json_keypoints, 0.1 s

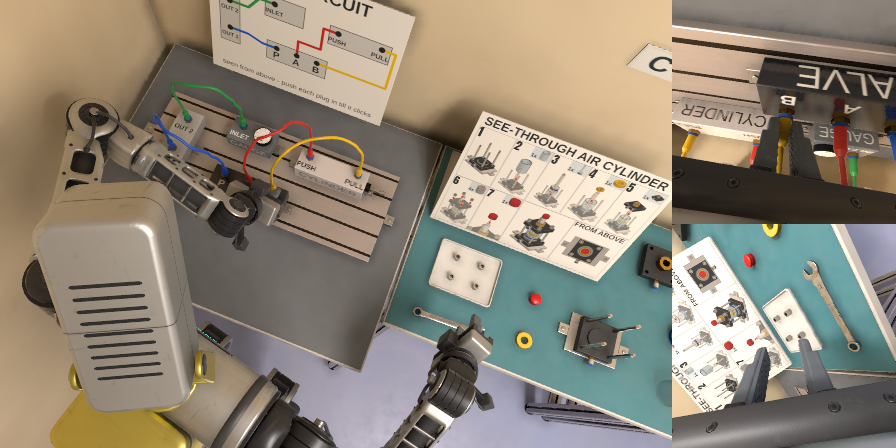R 410 -380 148, 71 0 -70, -69 18 -70, 33. L 441 126 76, 64 4 -77, -7 100 -1, 12. Base. Camera 128 -172 1182, 28 12 -95, 55 -83 6
{"right": {"points": [324.0, -380.2, 231.9, 427.8, -384.8, 166.3, 391.3, -375.5, 129.2]}, "left": {"points": [364.0, 121.5, 167.4, 440.0, 142.3, 75.5, 442.3, 110.3, 75.8]}, "base": [0.0, 0.0, 0.000]}

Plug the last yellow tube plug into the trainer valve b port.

{"right": {"points": [324.1, -380.3, 231.8, 427.9, -384.8, 166.2, 391.4, -375.5, 129.1]}, "left": {"points": [363.9, 121.4, 168.3, 439.2, 152.8, 76.4, 443.1, 99.8, 76.8]}, "base": [0.0, 0.1, 0.000]}
